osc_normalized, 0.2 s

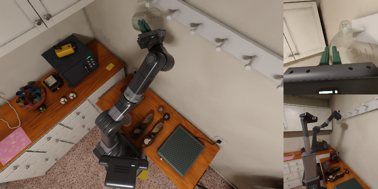R 233 -535 959, 92 -36 12, -35 -93 -10, 8. Camera -160 -112 1450, 27 -30 -92, -73 -69 1

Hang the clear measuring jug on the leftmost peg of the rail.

[-0.022, -0.078, -0.004, 0.000, 0.000, 0.000, 1.00]
